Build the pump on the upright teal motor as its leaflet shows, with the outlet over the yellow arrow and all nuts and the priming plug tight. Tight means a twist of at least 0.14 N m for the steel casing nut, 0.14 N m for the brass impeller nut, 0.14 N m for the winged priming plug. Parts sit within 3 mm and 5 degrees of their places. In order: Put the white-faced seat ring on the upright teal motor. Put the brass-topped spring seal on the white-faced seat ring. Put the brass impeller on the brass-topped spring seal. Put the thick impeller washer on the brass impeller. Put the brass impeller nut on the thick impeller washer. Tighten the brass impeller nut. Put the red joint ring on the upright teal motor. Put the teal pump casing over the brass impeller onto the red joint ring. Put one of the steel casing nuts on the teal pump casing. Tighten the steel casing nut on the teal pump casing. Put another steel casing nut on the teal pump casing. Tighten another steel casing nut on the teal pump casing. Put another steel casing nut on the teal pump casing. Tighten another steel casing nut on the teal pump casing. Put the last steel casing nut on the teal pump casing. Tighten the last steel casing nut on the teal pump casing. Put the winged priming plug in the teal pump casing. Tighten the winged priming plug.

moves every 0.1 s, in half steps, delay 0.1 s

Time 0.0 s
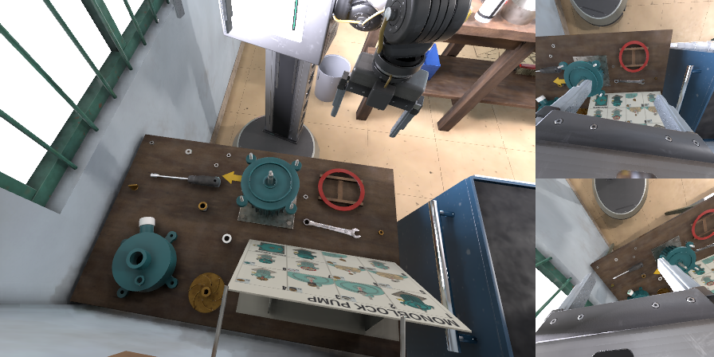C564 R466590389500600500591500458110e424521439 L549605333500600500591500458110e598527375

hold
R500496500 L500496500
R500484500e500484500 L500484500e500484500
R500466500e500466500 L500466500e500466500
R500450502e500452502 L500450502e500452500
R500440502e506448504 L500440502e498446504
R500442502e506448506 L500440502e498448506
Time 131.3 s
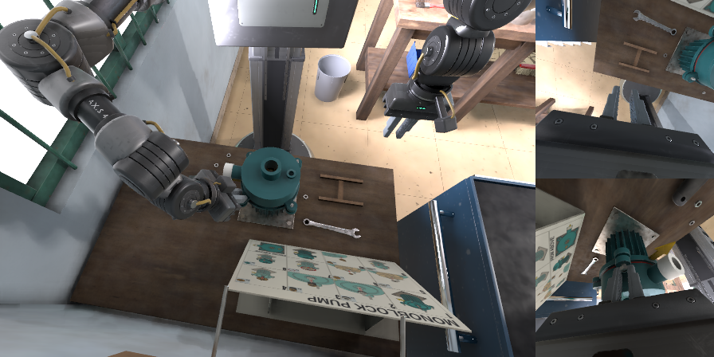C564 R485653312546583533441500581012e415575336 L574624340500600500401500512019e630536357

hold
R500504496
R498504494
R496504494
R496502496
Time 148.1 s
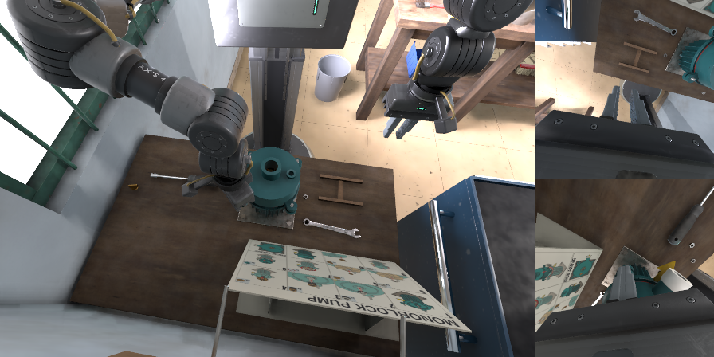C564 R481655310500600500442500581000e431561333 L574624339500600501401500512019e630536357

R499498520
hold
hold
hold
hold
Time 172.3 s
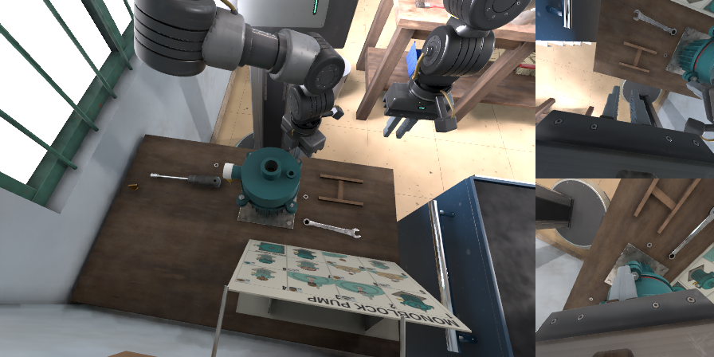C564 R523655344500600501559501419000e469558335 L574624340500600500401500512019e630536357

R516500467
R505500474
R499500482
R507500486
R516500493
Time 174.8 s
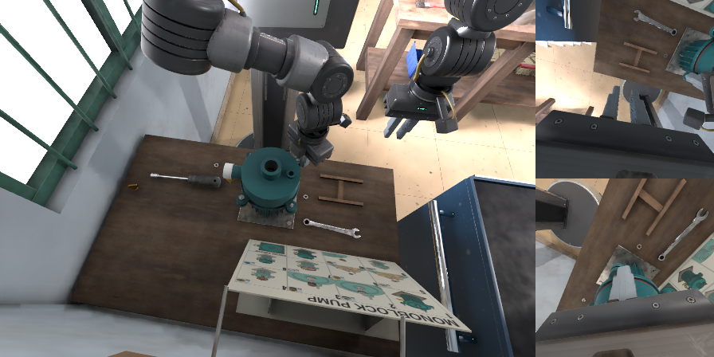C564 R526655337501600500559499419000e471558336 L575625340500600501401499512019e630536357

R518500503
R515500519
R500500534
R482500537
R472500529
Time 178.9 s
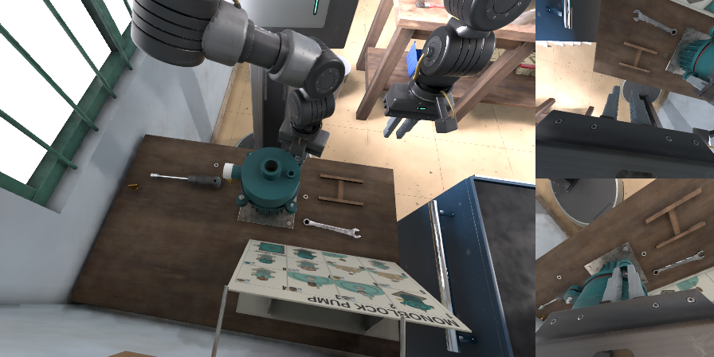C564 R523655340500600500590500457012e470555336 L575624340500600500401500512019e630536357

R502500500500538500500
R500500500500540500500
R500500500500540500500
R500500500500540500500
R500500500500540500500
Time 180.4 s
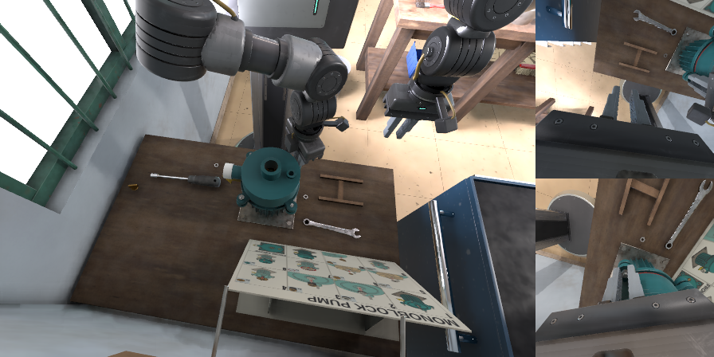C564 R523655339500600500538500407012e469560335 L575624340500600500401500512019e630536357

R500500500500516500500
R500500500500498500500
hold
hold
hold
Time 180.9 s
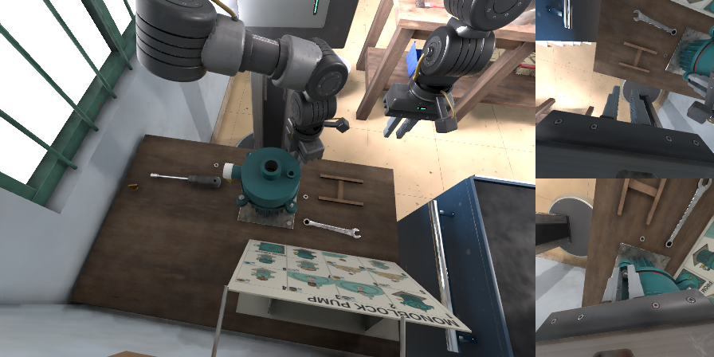C564 R523655339500600500536500407012e469560335 L575624340500600500401500512019e630536357

hold
R500500500500502500500
R500500500500504500500
R500500500500506500500
R500500500500506500500
R500500500500506500500
hold
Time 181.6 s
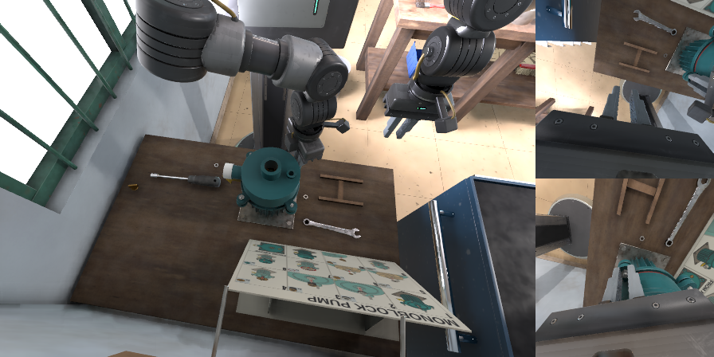C564 R524655339500600500533500406012e469560335 L575624340500600500401500512019e630536357

hold
R500500500500502500515
R500500500500502500506
hold
hold
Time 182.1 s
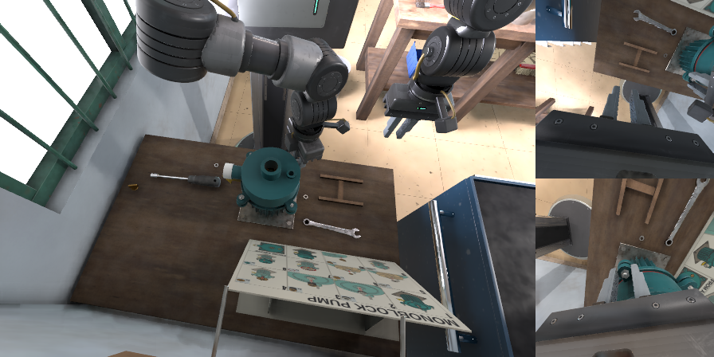C564 R524655339500600500532500405024e469560335 L575624340500600500401500512019e630536357

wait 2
R500498500
R500492502
R500484502
R504474504
R506468504
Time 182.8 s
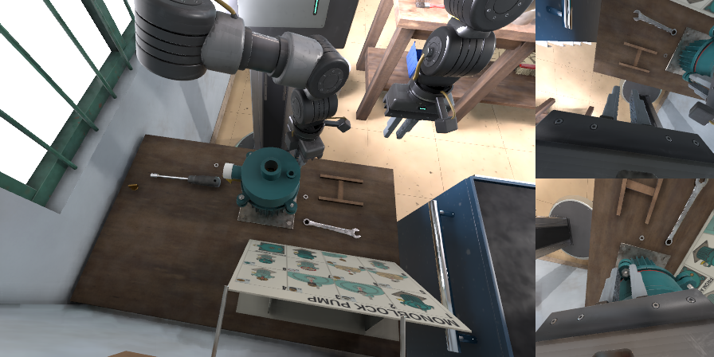C564 R524653340500600500532500405018e469559335 L575624340500600501401500512019e630536357

R506476504
hold
hold
hold
hold
hold
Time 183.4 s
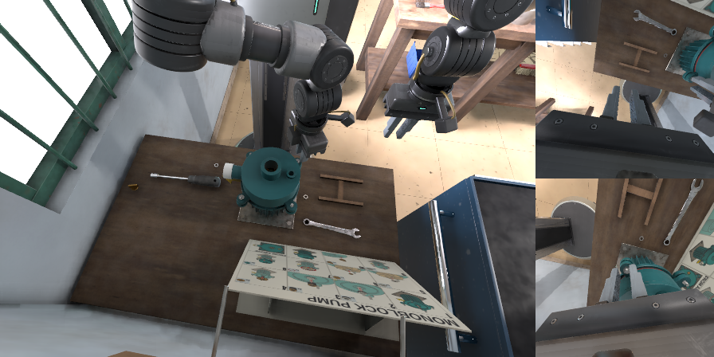C564 R524649340500600500532500405018e469556335 L575624340500600501401500512019e630536357

R502478504 L500500500500500500507
R502456508
R485438511500504500500e482446509
R461436516500506500500e459432510 L496502502500498500500
R427444520500512500500e432434506 L484518497502484500500
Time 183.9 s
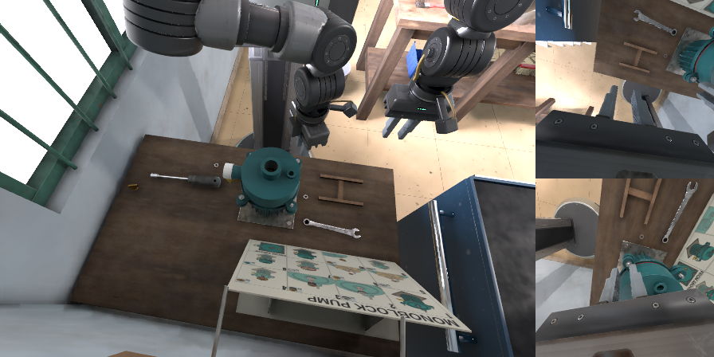C564 R523641342500600500530500405018e468551336 L575625340500600501401499511026e630536357

R403454525500514500500e408450503 L466538490504468500500
R390462526502516500500e392466500 L447562483506448500500
R387464524502518500500e390470506 L433580477508434500500
R387466524502518500500e387470512 L425590474508424500500
R386464526502518500500 L423592474506422502500
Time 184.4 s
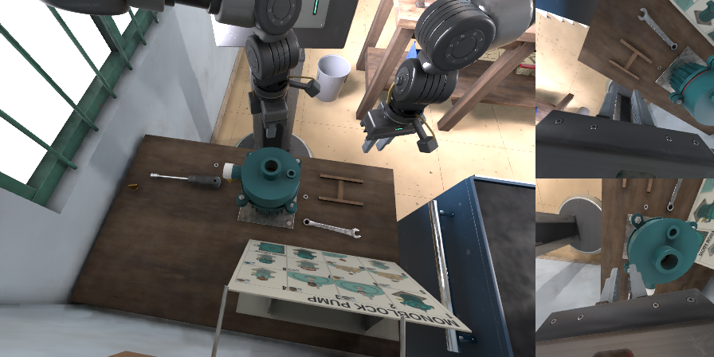C564 R500631347500600499518499402018e447539338 L564637336498600505403500475026e622543348

R388464528502518500500 L421592476506422504500
R388464528500518502500 L419592476508420506500
R392466526500516502500 L419594474509420511500
R403470523502514502500 L423592474511424515500
R423476518502512500500e416482546 L435594479509438514500e481592487
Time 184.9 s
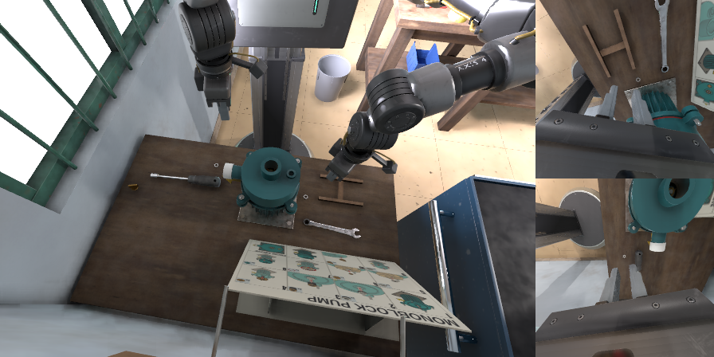C564 R474622353500600499505499400018e419533345 L545660330489599509438500421026e608562336

R447482513502508500500 L449592483507452514500e486588493
R474490507 L467576488503468512500e496570500
R490496503500502502500 L480556493501478510500e500554502
L492528496
L498514498500496502500
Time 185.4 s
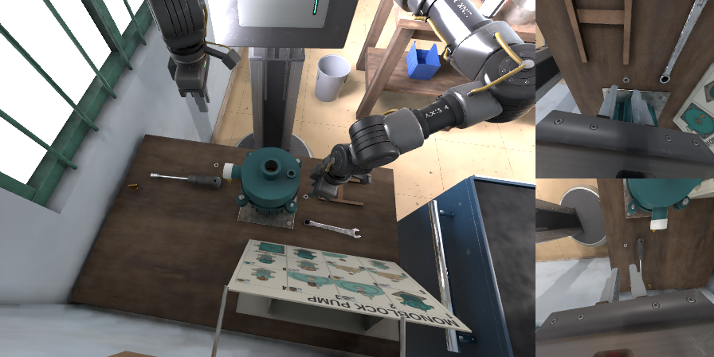C564 R464619356500600500499500400018e406530352 L535678327477597509467501406026e604581334

hold
hold
hold
hold
hold
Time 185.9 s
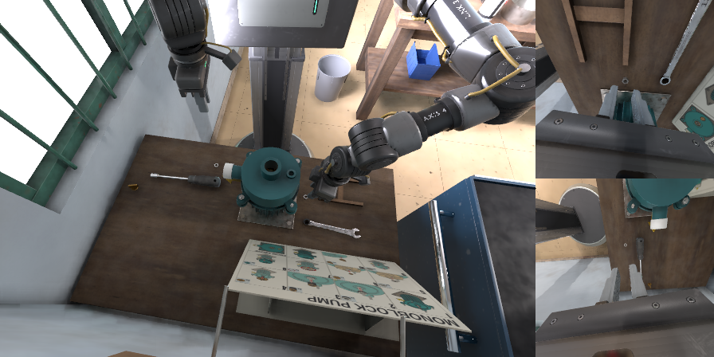C564 R464619356500600500499500400018e407530351 L535678327477597508467500406026e604583334

hold
L494518502
L488538505500498500500
L486552507
L488548505498498500500
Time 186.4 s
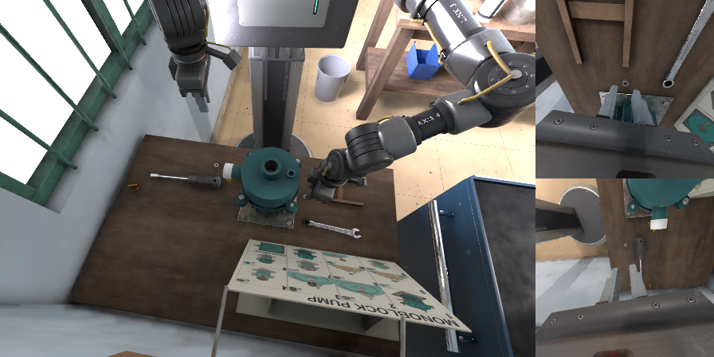C564 R465619356500600500499500400018e407530351 L534683327477597508468501405026e603585334

L490542503
L492532504
L494518502
hold
hold
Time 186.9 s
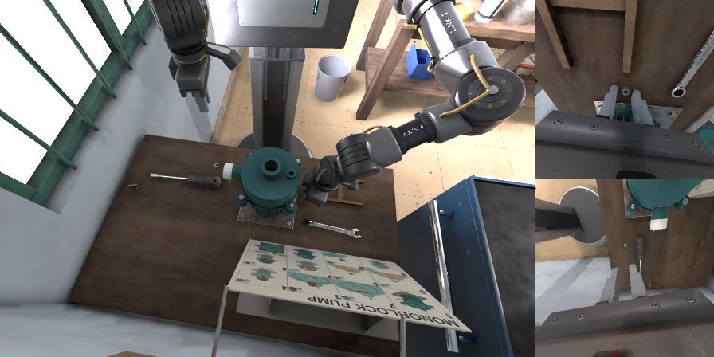C564 R465619356500600500499500400018e407530351 L532691328477597508468500405026e600592334

hold
L500498500500500500474
hold
hold
L500500500
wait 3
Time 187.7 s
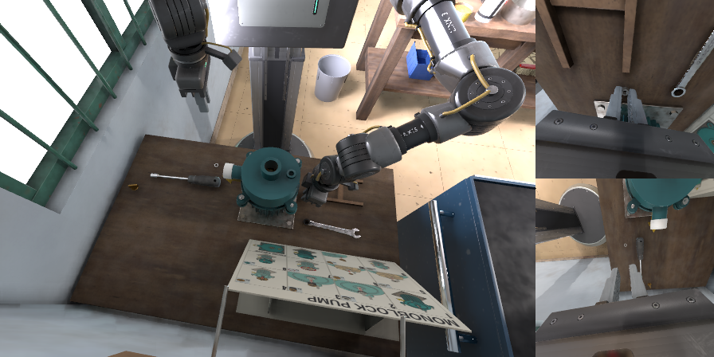C564 R465619356500600500499500400018e407530351 L532691328477597508468500405012e600592334

hold
L506476498
L510452497
L512430493e520442497
L510426495500504500500
L501408490500508500500
L491392486502512500500
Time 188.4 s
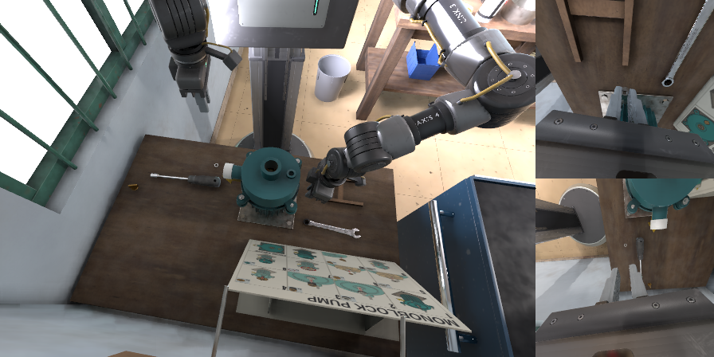C564 R465619356500600500499500400018e407530352 L534680327477597507468499405012e603584334

L485382481502514500500
L483380481502518500500
L481378481500520500500e478406503
L477386477500524498500
L462412460500538498500
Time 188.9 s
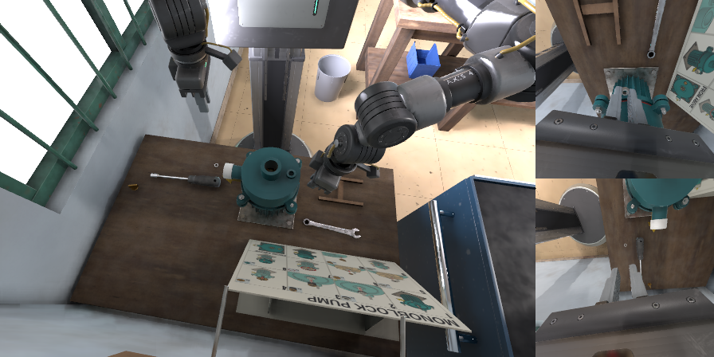C564 R465619356500600500499500400018e407530352 L531653323478597511456500410012e602564334

L447448443500552500500
L439492435500558500500
L443522437500554500500
L460540456500538500500
L479542477498522500500
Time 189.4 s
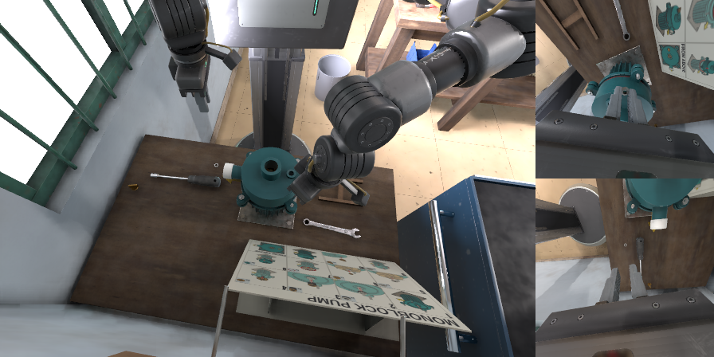C564 R464619356500600500499500400018e407530352 L520642311484597519425500434012e580555332

L496528494
hold
L502502500
hold
hold
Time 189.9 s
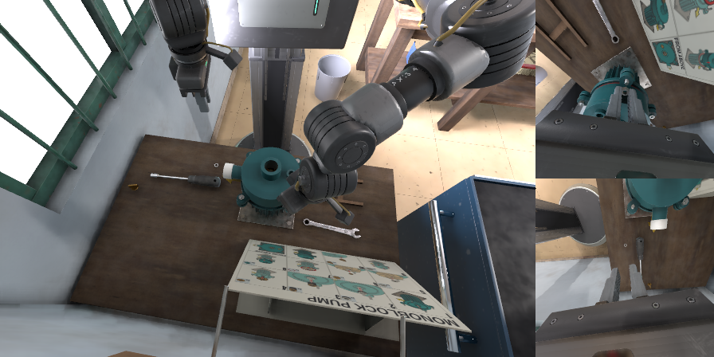C564 R465619356500600500499500400018e407530352 L517648308486597519419500441012e573558331

hold
hold
hold
hold
L500504498
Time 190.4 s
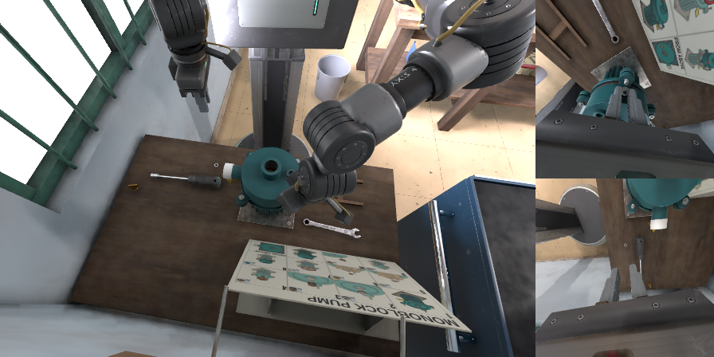C564 R465619356500600500499500400018e406530352 L517648308486597519419500441012e573558331

L500508498
L500510498
L500510500
L500510500
L500512502
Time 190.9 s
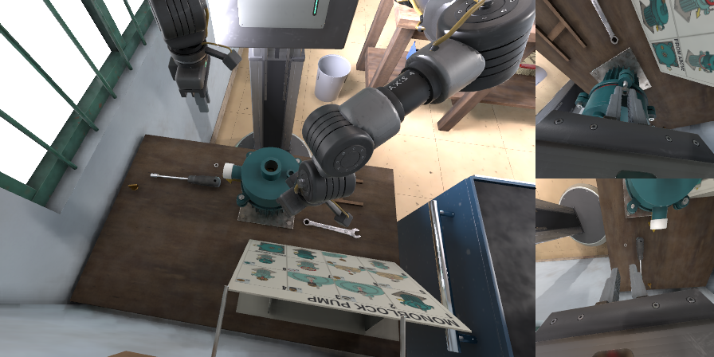C564 R465619356500600500499500400018e406530352 L517649307486597519419500441012e573559331

L500510500
L500510500
L500510500
L500512502
L500512500
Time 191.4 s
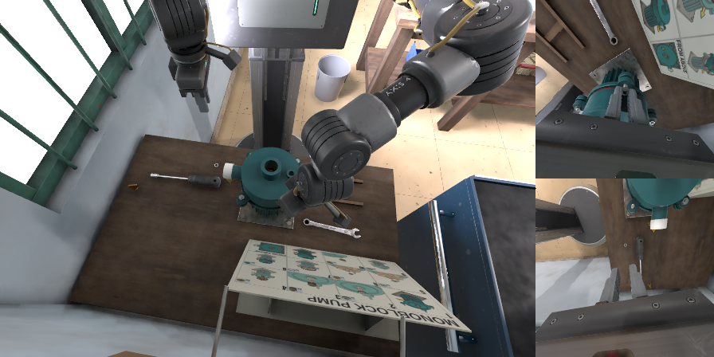C564 R465619356500600500499500400018e406530352 L517652307486597520419500441012e573561331

L500508500
L500500500
hold
hold
hold
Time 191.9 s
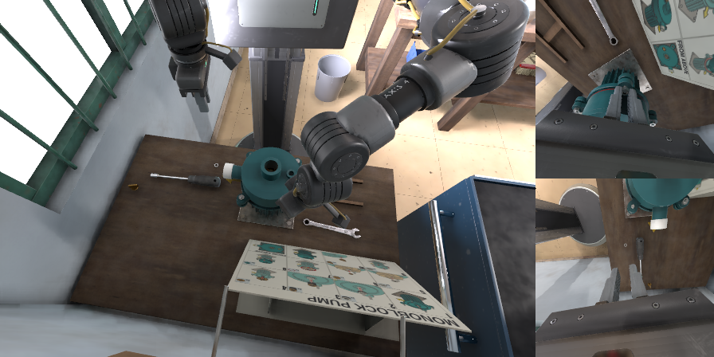C564 R465619356500600500499500400018e406530352 L517653307486597519419500441012e573562330

hold
hold
L500500500500500500514
L500500500500500502507
hold
hold
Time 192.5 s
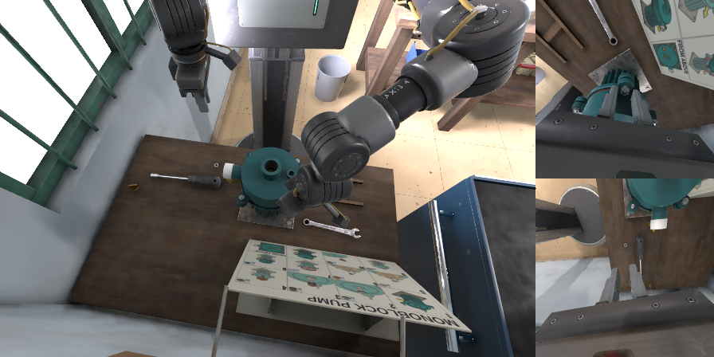C564 R464619356500600500499500400018e406530352 L517653307485597519419500441026e573562330

hold
hold
L502500498
L509500488498500498500
L517502477492500494500
L522506471477500483500
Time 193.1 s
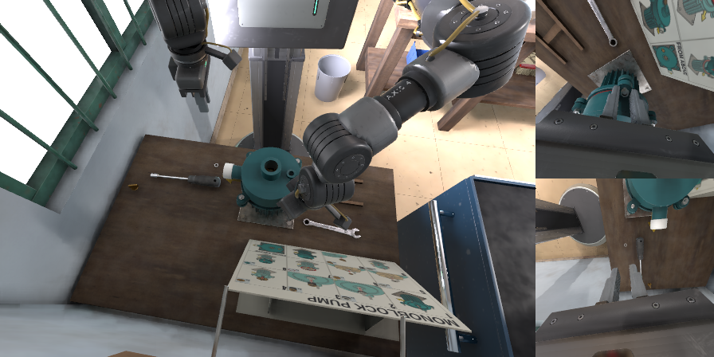C564 R465619356500600500499500400018e406530352 L518653306486597519419499441019e573562330

L525508475465500474500
L525506489471500478500
L522502503485500489500
L516502507494500496500
hold
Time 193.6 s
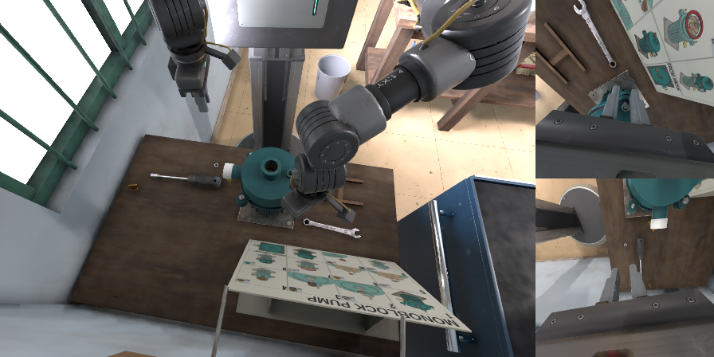C564 R464619356500600500499500400018e406530352 L523654303499600501419500441019e572559331

hold
hold
L500498502
hold
hold
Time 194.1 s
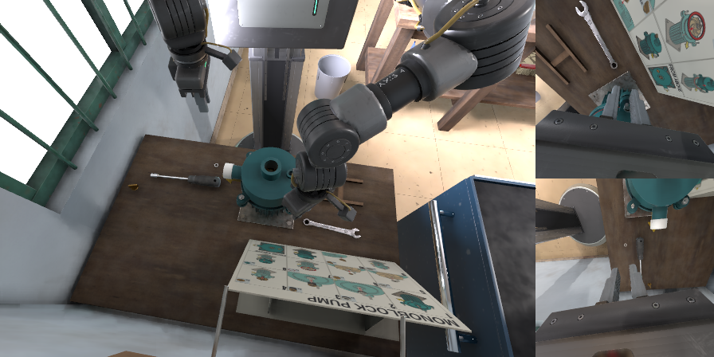C564 R464619356500600500499500400018e406530352 L524655303500600500419500441019e572558331

L506500506500500500481
L509500513
L507500518
L499500518
L483500513
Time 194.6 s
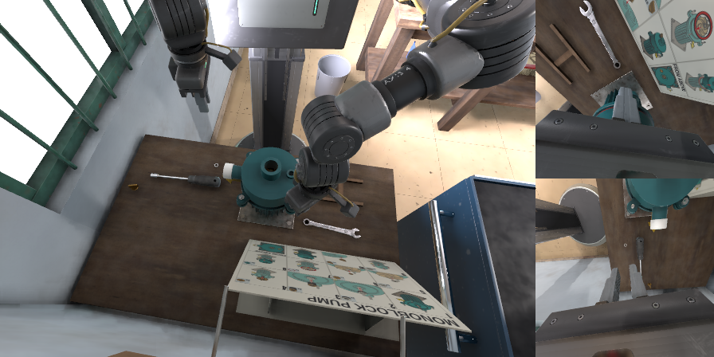C564 R465619356500600500499500400018e406530352 L525655306500600500419500441000e574558331

L474500509
L478500501
L490500491
L487500485
L479500483
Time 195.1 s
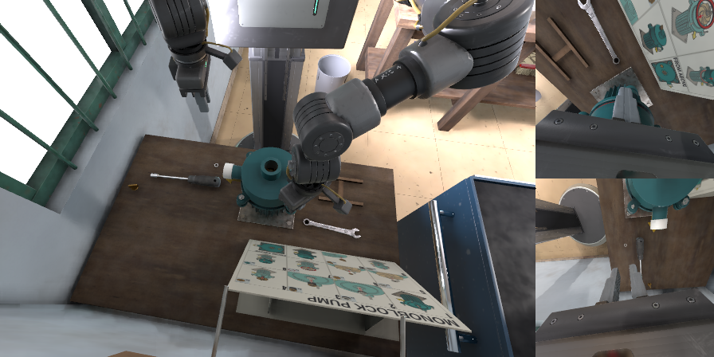C564 R465619356500600500499500400018e407530352 L522655306500600500419500441000e571558331

L471500482
L471500484
L472498495
L478498501
L484498491
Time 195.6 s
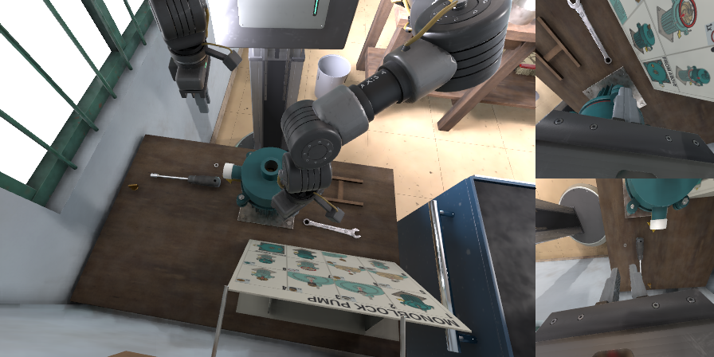C564 R465619355500600500499500400018e407530352 L517655302500600500419500441000e566559331

L493498482
L515498489
L538500510
L548500531
L542500540e554488499
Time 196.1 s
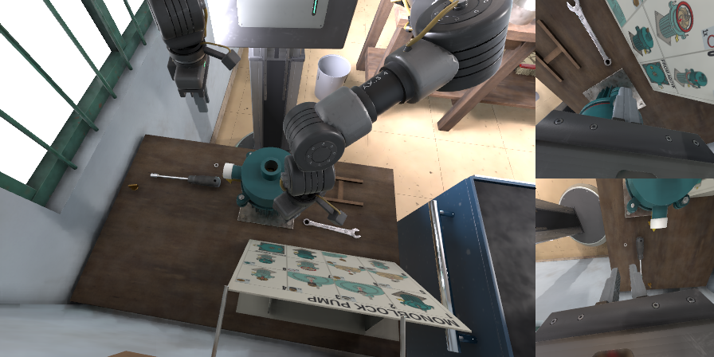C564 R464619356500600500499500400018e406530352 L520655302500600500419500441000e567560331

L512498531e522490501
L485498517e492494502
L478500501
L486500491
L489502485
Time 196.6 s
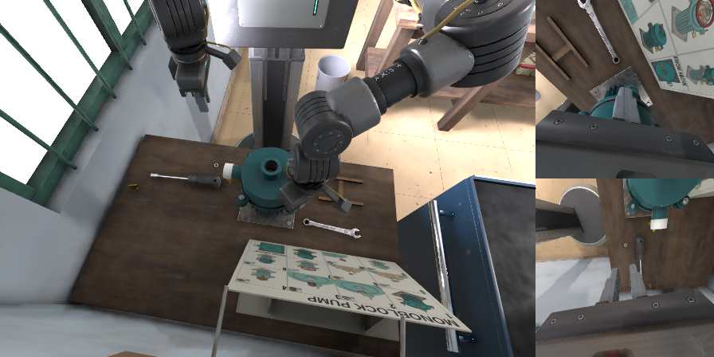C564 R464619356500600500499500400018e406530352 L522654307500600500419500441000e572558331

L481502481
L473502481
L469500484
L472500495
L480500501
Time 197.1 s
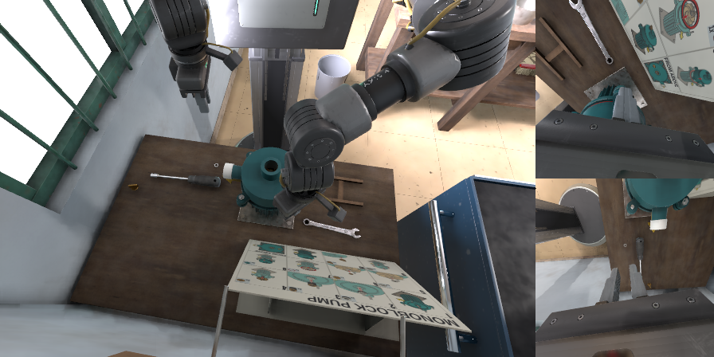C564 R465619355500600500499500400018e407530352 L518655303500600500419500441000e567559331

L488500493
L495498482
L515498489
L536500508
L548502531
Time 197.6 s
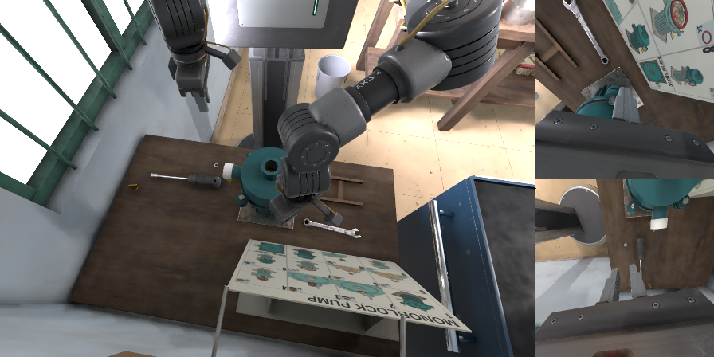C564 R464619356500600500499500400018e406530352 L518654301500600500419500441000e564560331

L542500540
L514498533
L485498517
L478500501
L486502491
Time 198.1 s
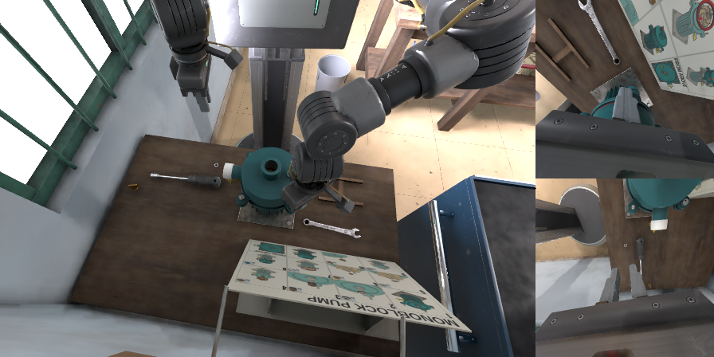C564 R465619356500600500499500400018e406530352 L522654307499600500419499441000e573558331

L489500485
L481500481
L471500480
L469500484
L472500495
